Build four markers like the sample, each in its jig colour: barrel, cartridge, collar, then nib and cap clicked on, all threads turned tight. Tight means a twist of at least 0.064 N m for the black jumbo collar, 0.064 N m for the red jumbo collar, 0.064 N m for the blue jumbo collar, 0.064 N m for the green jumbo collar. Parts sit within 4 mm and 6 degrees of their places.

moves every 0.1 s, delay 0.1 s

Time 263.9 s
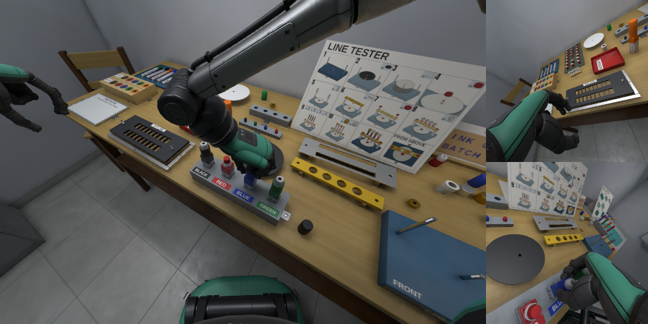C551 R508578311500600500600500503019t518528624i523560625m507564625r490543556l478542551e554492291 L394556329500600500484500401047t515484624i524423625m507422626r490460566l479461560e375530225

Rt499500500i501500500m500500501
Rt499499500i500501500m500501500
Rt500499500i500502500m500502500
Rt500498500i500503500m500503499
Rt500498500i500503500m500503500
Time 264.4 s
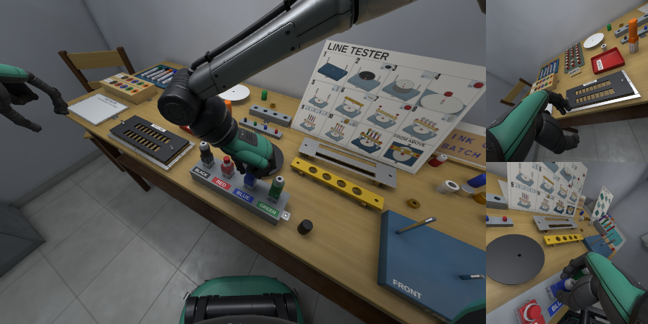C551 R508578311500600500600500503022t517526625i524562625m507565626r490543556l478542551e554492291 L394555329500600500484500401047t515484624i524423625m507422626r490460566l479461560e375530225

Rt499494500i500509500m500506500r500498504l500499503
Rr500499503
Rt498497500r500498507l501498506
Rt499500500r500499504l501499503
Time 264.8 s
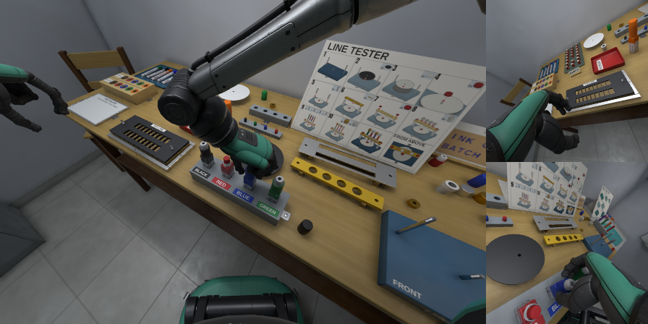C551 R508578310500600500600500503033t517522625i524569625m507571626r490542558l478541553e554492291 L394555329500600500484500401047t515484624i524423625m507422626r490460566l479461560e375530225

Rt499501500i500501500r500500504
Rr500500502l500500502
R500499500500498500500r500500502
R500499500500495500500r500500502
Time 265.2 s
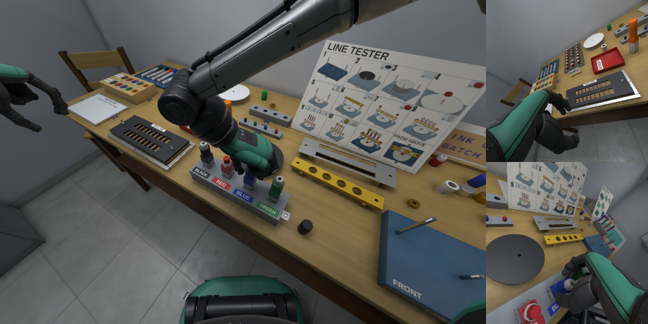C551 R508578311500600500600500503035t515521625i524572625m507572626r490541563l478540557e554492291 L394555329500600500484500401047t515484624i524423625m507422626r490460566l479461560e375530225

R500500500500484500500r500500502l500500502
R500500500500467501500r500499501
R500500499500456501500r500499501e516488492
R500499499500452501500l501499501e524492494
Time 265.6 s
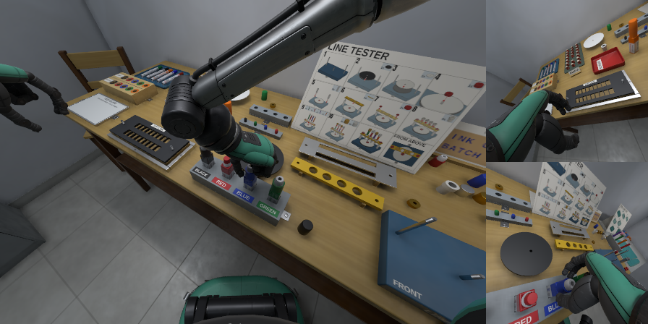C551 R508578311500600500593501537035t515521625i524572625m507572626r490541565l478540559e556491290 L394556329500600500484500401047t515484624i524423625m507422626r490460566l479461560e375530225

R500499499500452500500e534501499
R500500499500452501500
R501501499500457501500
R500499499500465500500
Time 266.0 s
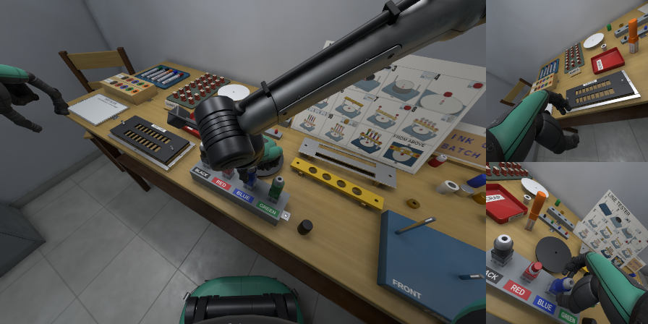C551 R508578310500600499545501589035t515521625i524572625m507572626r490540566l479539560e570490289 L394556329500600500484500401047t515484624i524423625m507422626r490460566l479461560e375530225

R500499499501477500500
hold
hold
hold
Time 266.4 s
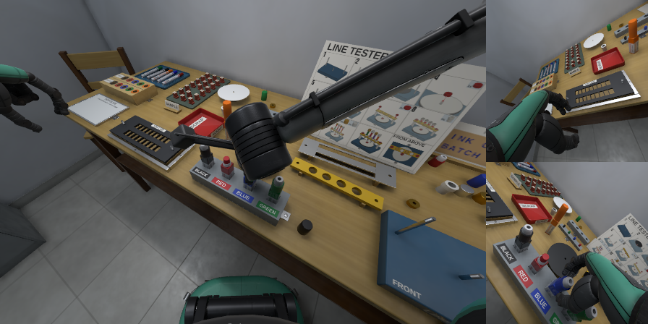C551 R508578310500600500519500598035t515521625i524572625m507572626r490540566l479539560e579490287 L394556329500600500484500401047t515484624i524423625m507422626r490460566l479461560e375530225

R499499500499500500500t500506500i500495500m500494500
R498499499
R498499499t500506500i500495500m500494500
Rt500505500i500495500m500494500
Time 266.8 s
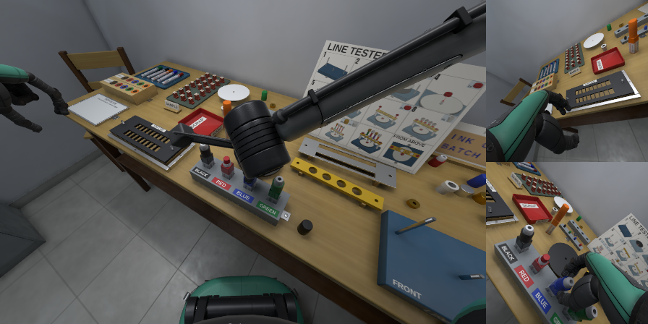C551 R508578310500600499519500598026t516526625i524568625m507567626r490540566l479539560e579490287 L394556329500600500484500401047t515484624i524423625m507422626r490460566l479461560e375530225

R500500500500504500500t499505500i500495500m500494500e494496499
R500500500500509500500t499500499i500495500m500499499
R500500500500520500500t500503499i500499500m500497499
R500500500500531500500t501510498i499497499m499495498r500500499l500500499
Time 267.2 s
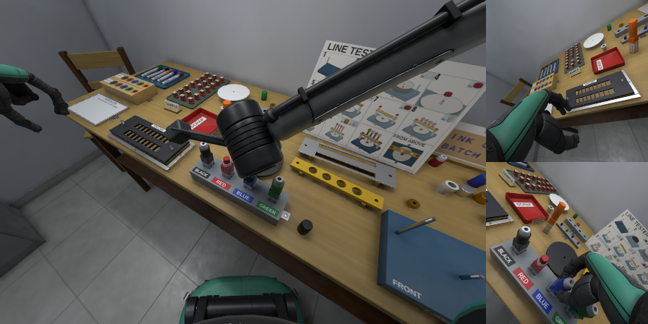C551 R507578310500600500529501596022t514527625i524563626m507565626r490540566l479539560e576489287 L394556329500600500484500401047t515484624i524423625m507422626r490460566l479461560e375530225

R500500500500536499500t503517496i499495498m499491497r500500497l500500497
R500500500500537499500t504520494i499492497m499489495l501500497e471502506
R501500500500537499500t505513497i499495499m500491497r500500497
R502499500500537499500t507515496i499495498m500490496r500500497l501501497
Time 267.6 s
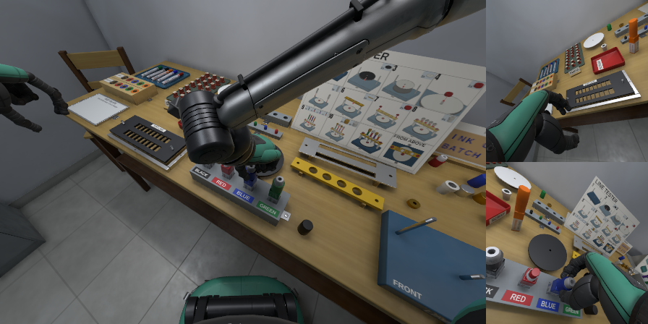C551 R507578310500600500573501568019t511530624i524562625m506564626r490540563l479539557e565490290 L394556329500600500484500401047t515484624i524423625m507422626r490460566l479461560e375530225

R501499500500533499500t509516495i498494498
R500500501500527500500t510518494i498492497m499490496r500500497
R500500501501516500500m499492497r500500497l500500498
Rt511516495i498489497m499495498l500500498
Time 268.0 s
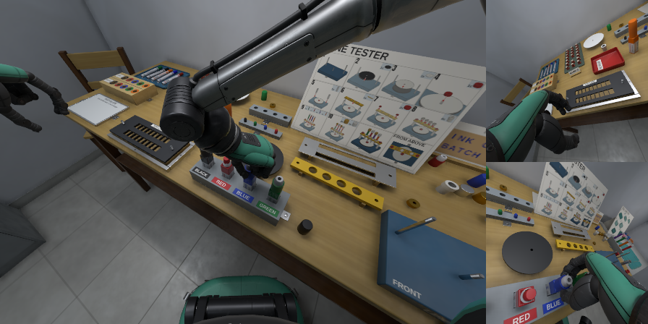C551 R508578310500600499595500532016t510531624i524564625m507560624r490540561l479540555e558493292 L394555329500600500484500401047t515484624i524423625m507422626r490460566l479461560e375530225

R500499502500501500500m500497499r500501497l500500498
hold
R500500502t512516495i497488496l500501499
Rt509512497i497491497m500498499
Rt503504499i499497499m500499499
Rt500499500i500501500m500501500r500500501l500499501
Rt500499500i501501500m500501500
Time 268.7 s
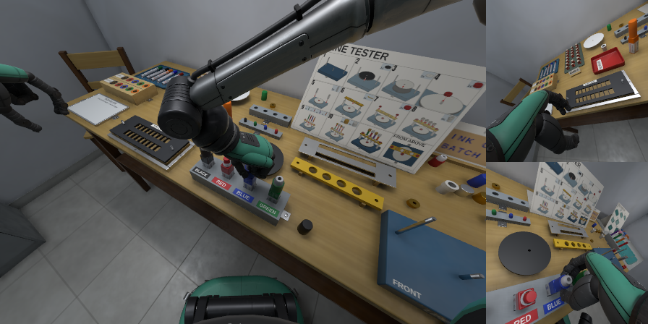C551 R508578310500600500596500527015t511532623i524565625m506559624r490541557l479541552e557494293 L394555329500600501484500401047t515484624i524423625m507422626r490460566l479461560e375530225

Rt501498500i500502500m500502500
Rt501498500i500502500m500503500
Rt502494500i500505500m500508500r500499501l501500501
Rt504490501i500507500m500514501r500499504l500500503
Ri499505500l500500503
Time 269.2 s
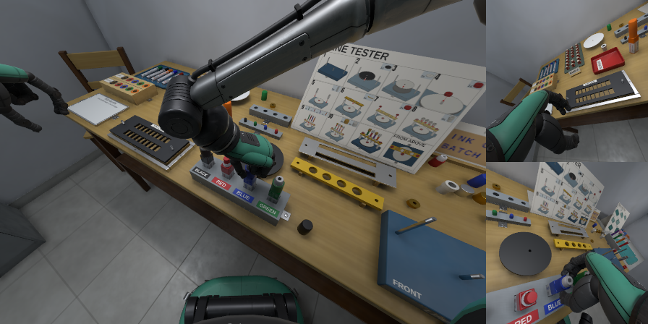C551 R508578310500600500596500527026t511526624i525569625m506565624r491540558l479540553e557494292 L394556329500600500484500401047t515484624i524423625m507422626r490460566l479461560e375530225

Rt503496501m500506501r500499503
Rr500500502l500500502
Rr500500502
R501498500r500500502l500500502
R501490500r500500502
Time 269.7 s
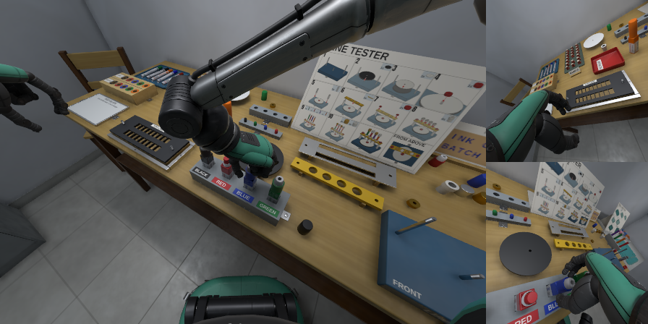C551 R508578310500600500596500527038t514520625i524573625m506574625r491540563l478540557e558494292 L394556329500600500484500401047t515484624i524423625m507422626r490460566l479461560e375530225

R501481500r499501503l501499502
R504474500500499500500e509486491
R511471501500497500500
R528476505501493500500l500500501e530482484
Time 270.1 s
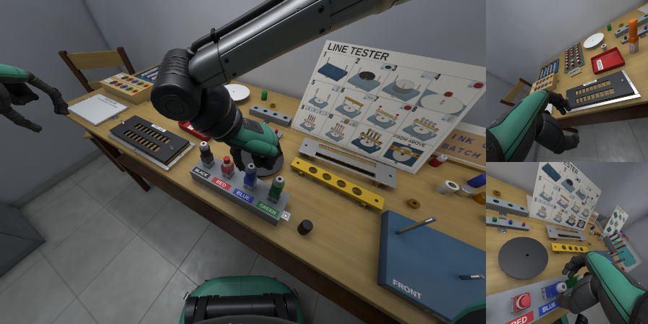C551 R509569310500600500596500529038t514520625i524573625m506574625r490540566l479539559e560491290 L394556329500600500484500401047t515484624i524423625m507422626r490460566l479461560e375531225

R544483507502490500500e544485480
R551487508502488500500e553491478
R553488508502488499500
R553487509502488499500
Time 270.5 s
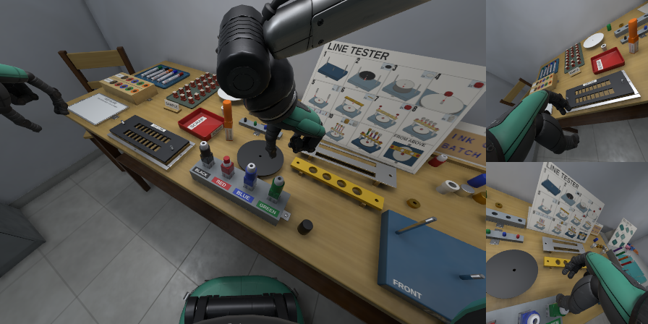C551 R528561314499600503590499543038t514520625i524573625m506574625r490540566l478539560e578485282 L394556329500600500484500401047t515484624i524423625m507422626r490460566l479461560e375530225

R552488508502487499500
R551488508502487498500e557521469
R551488509502488498500e557534469
R552488509502488498500e555546467
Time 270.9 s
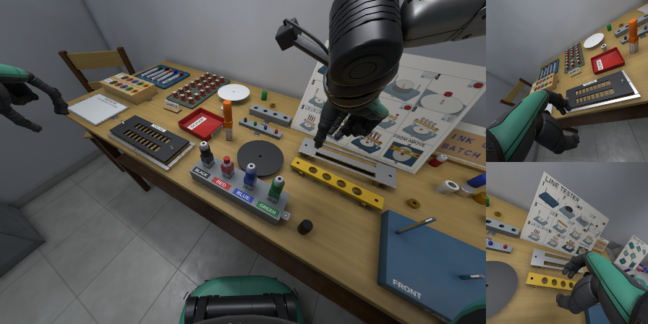C551 R550556318500600505580497559038t514520625i524573625m506574625r490540566l478539560e604490270 L394556329500600501484501401047t515484624i524423625m507422626r490460566l479461560e375530225

R553488509503488498500e548550462
R552488509503488498500e539552460
R552488509502488498500e530550459
R552488509502488498500e522548461
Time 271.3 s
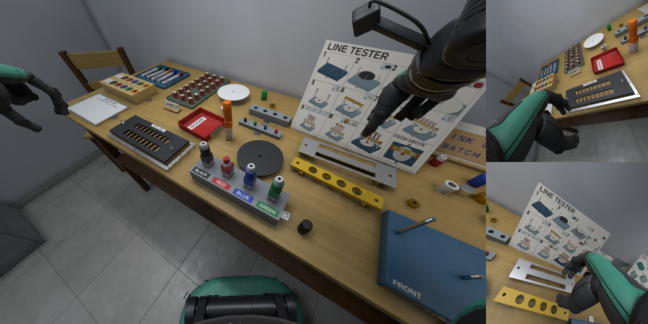C551 R570551322500600509570494571038t515520625i524573625m506574625r490540566l478539560e625511254 L394556329500600500484500401047t515484624i524423625m507422626r490460566l479461560e375530225

R553487509503488498500
R553488509502488498500
R552487509502488498500
R552487509502488497500
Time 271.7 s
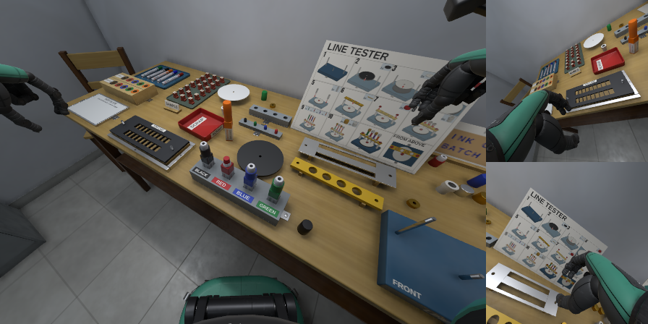C551 R596546326501599511554490584038t515520625i524573625m506574625r490540566l478539560e631530238 L394556329500600501484500401047t515484624i524423625m507422626r490460566l479461560e375530225

R552488509503488497500
R552488509503488498500
R552488509502488498500
R553487509502487497500
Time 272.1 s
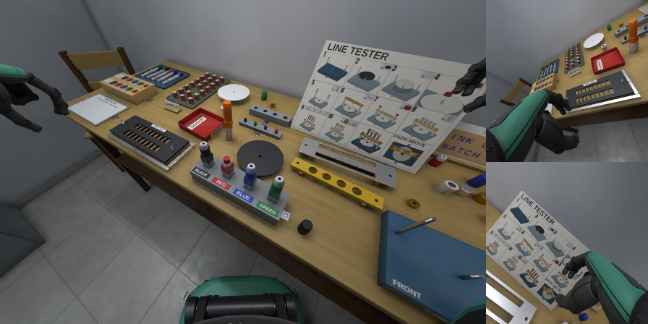C551 R619540330501599515537486592038t515520625i524573625m506574625r490540566l478539560e632537230 L394556329500600500484500401047t515484624i524423625m507422626r490460566l479461560e375530225

R552487509502487497500
R552488509503488497500
R553489509503488497500
R553493509502488496500
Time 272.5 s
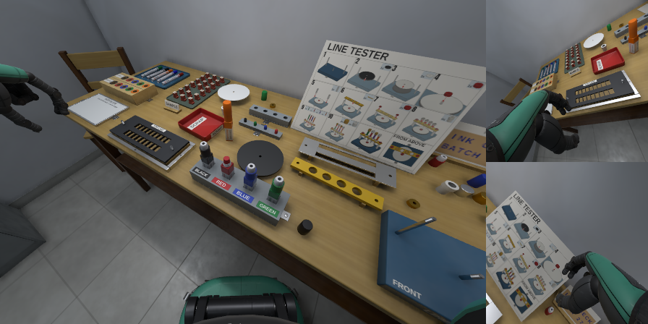C551 R642535335501598518519482597038t515520625i524573625m506574625r490540566l478539560e632536230 L394556329500600500484500401047t515484624i524423625m507422626r490460566l479461560e375530225

R551499508502489496500
R541514506502491497500
R528528504501494498500
R515534502501497499500
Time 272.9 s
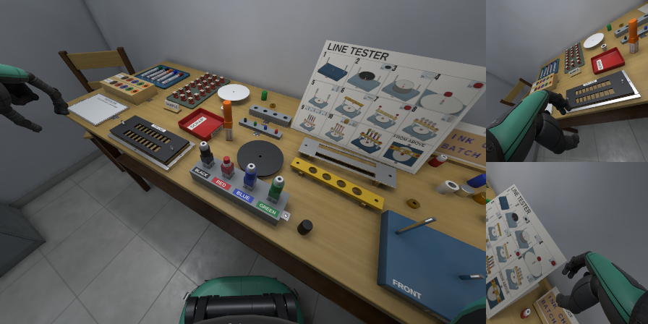C551 R661538338502598521503479598038t515520625i524573625m506574625r490540566l478539560e632531235 L394556329500600500484500401047t515484624i524423625m507422626r490460566l479461560e375530225

R505534500
R500534499e499513491
R499533499e500512492
R500533500e499511493
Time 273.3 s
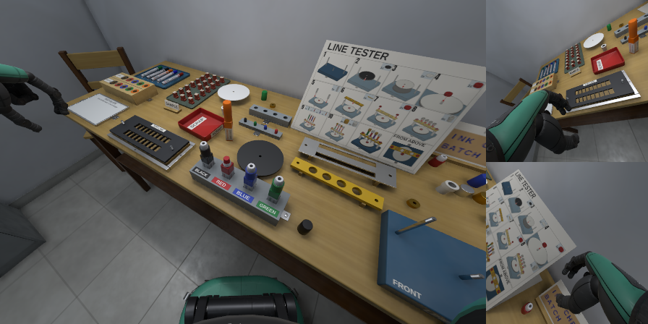C551 R664551338502598521501479598038t515520625i524573625m506574625r490540566l478539560e632535232 L394556329500600500484500401047t515484624i524423625m507422626r490460566l479461560e375530225

R500534500
R499533500
R499533499
R500532499
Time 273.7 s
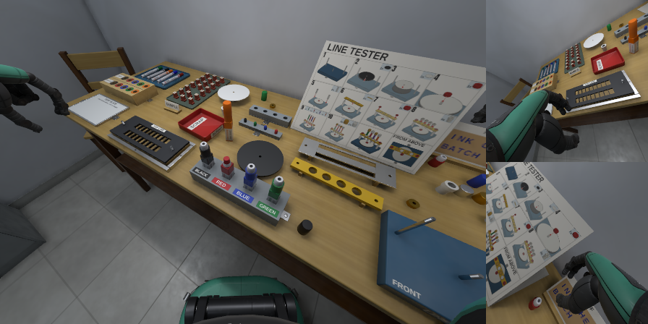C551 R664568339502598521501479598038t515520625i524573625m506574625r490540566l478539560e632539229 L394556329500600500484500401047t515484624i524423625m507422626r490460566l479461560e375530225

R500533499
R500533499
R500532499
R500526499
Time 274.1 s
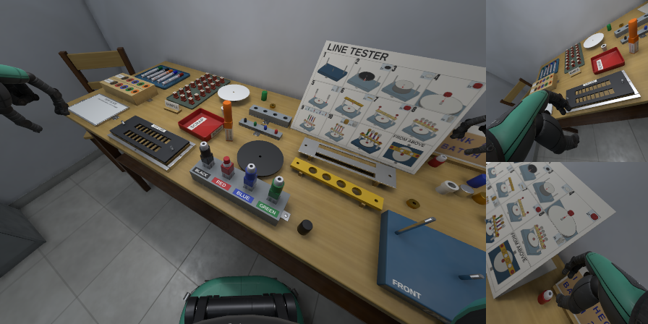C551 R664582339502598521501479598038t515520625i524573625m506574625r490540566l478539560e632540228 L394556329500600500484500401047t515484624i524423625m507422626r490460566l479461560e375530225

R500518500
R500510500e501494501
R500505500
hold
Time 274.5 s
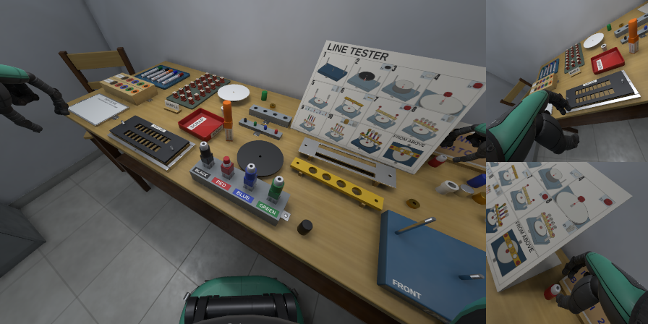C551 R664589338502598521501479598038t515520625i524573625m506574625r490540566l478539560e632539228 L394556329500600500484500401047t515484624i524423625m507422626r490460566l479461560e375530225

hold
hold
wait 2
R499506499
R499513499
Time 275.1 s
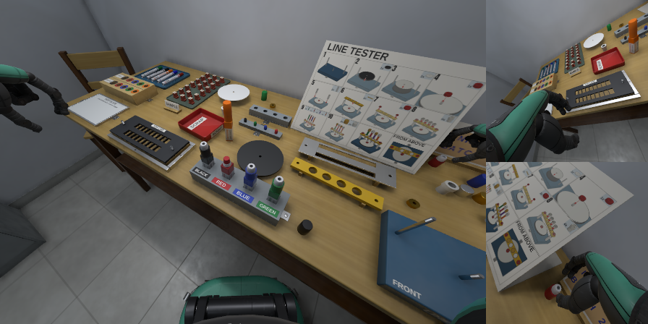C551 R664590339502598522501478598038t515520625i524573625m506574625r490540566l478539560e632539228 L394556329500600500484500401047t515484624i524423625m507422626r490460566l479461560e375530225

R500518499
R500520500
R500519499
R500514499e501495504
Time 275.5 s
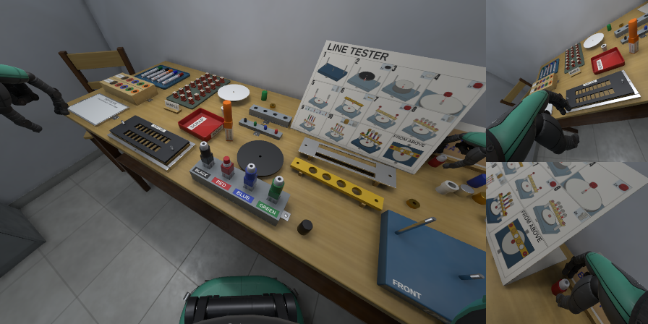C551 R663598338502598521501479598038t515520625i524573625m506574625r490540566l478539560e632539229 L394556329500600500484500401047t515484624i524423625m507422626r490460566l479461560e375530225

R500507500
hold
R500500500
hold
Rt500504500i500497500m500497500
Rt500506500i500495500m500495500
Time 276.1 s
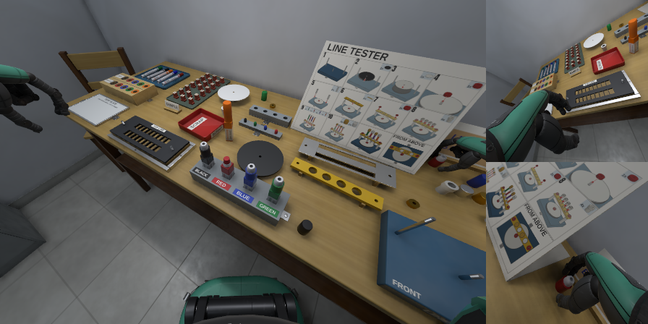C551 R663601338502598522501478598038t515520625i524573625m506574625r490540566l478539560e632537230 L394556329500600500484500401047t515484624i524423625m507422626r490460566l479461560e375530225

Rt500506500i500495500m500495500
Rt500506500i500495500m500495500
Rt500505500i500495500m500495500
Rt500505500i500495500m500495500
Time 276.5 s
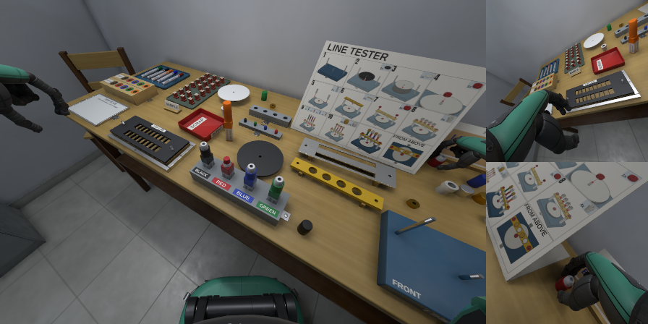C551 R663601338502598522501478598026t515527625i524568626m506568625r490540566l478539560e632537230 L394556329500600500484500401047t515484624i524423625m507422626r490460566l479461560e375530225

Rt500500499i500494500m500498500
Rt501506498i499498499m500498499r500500499l500500499
Rt501512496i499496498m500496498r500500497l501500498
Rt502517496i499495498m500494498l501500497
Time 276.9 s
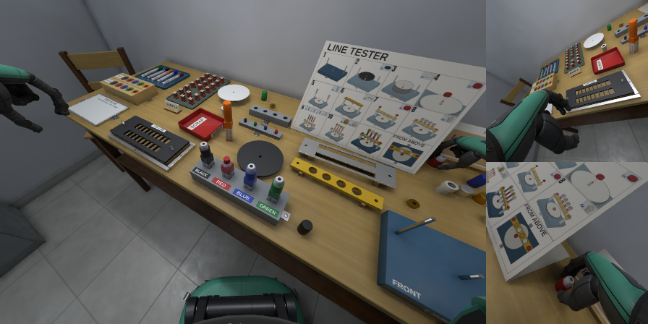C551 R663601338502598522501478598022t515527625i524564626m506565626r490540566l478539560e632537230 L394556329500600500484500401047t515484624i524423625m507422626r490460566l479461560e375530225

Rr500500497
Rt501514496i499493498m500494498r500500497l501501497
R500498500r500500497
R500491500m500493497r500500497l501501498
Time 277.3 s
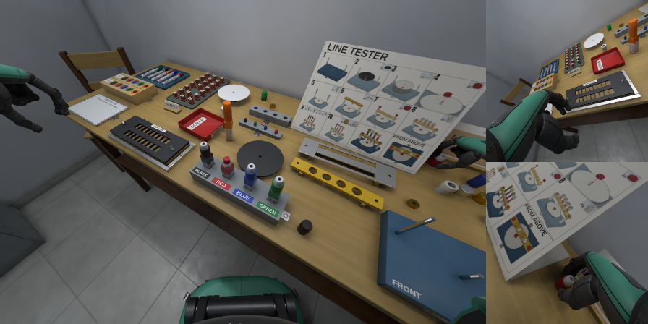C551 R663601338502598522501478598020t515531624i524565625m506566625r490540563l479539556e632537230 L394556329500600500484500401047t515484624i524423625m507422626r490460566l479461560e375530225

R500481500r500500497l500500498
R500472500
R499468500r500501497l500500498
R499466500
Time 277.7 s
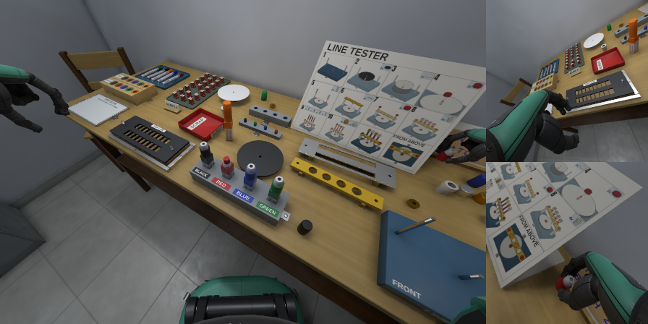C551 R663592338502598522501478598020t515530624i524565625m506565625r490540559l479540554e632537229 L394556329500600500484500401047t515484624i524423625m507422626r490460566l479461560e375530225

R500466500
R500466500m500494498r500501498l500501499
R500465501
R500465501
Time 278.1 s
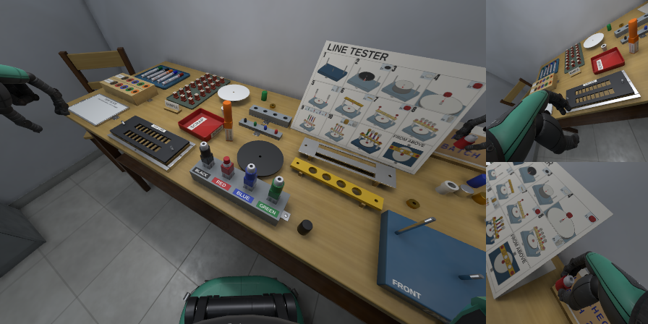C551 R663577338502598522501478598020t515530624i524565625m506565625r490541557l478541552e632537227 L394556329500600500484500401047t515484624i524423625m507422626r490460566l479461560e375530225

R500466501
R500466500r500502499l500501499
R500466500
R500466500
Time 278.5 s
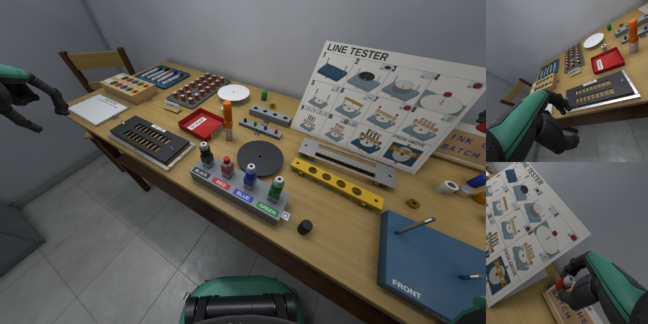C551 R663564338502598522501478598020t515530624i524565625m507565625r490542556l478541551e632535228 L394556329500600500484500401047t515484624i524423625m507422626r490460566l479461560e375530225

R500465501500499500500
R499462501
R497461500499498499500
R487462499498492499500
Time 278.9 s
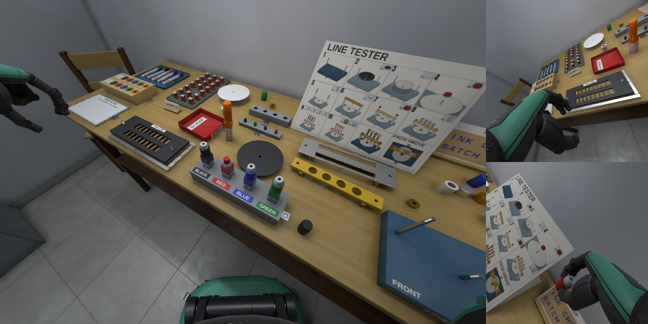C551 R663549338502598522500478598020t515530624i524565625m507565625r490543556l478542551e632533232 L394556329500600500484500401047t515484624i524423625m507422626r490460566l479461560e375530225

R476468498498487499500
R462483496497484499500
R452498495497482498500
R448506495497482499500
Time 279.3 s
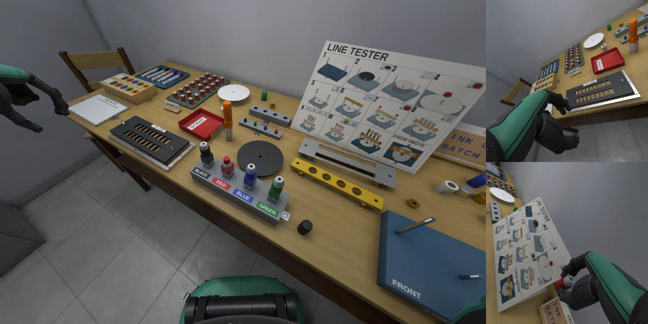C551 R650536337500598518480482596020t515530624i524565625m507565625r490543556l478542551e632530236 L394556329500600500484500401047t515484624i524423625m507422626r490460566l479461560e375530225

R446509494497482500500
R446510494498481500500e500505496
R447511494498481500500e500505499
R447512495497481500500e500502501
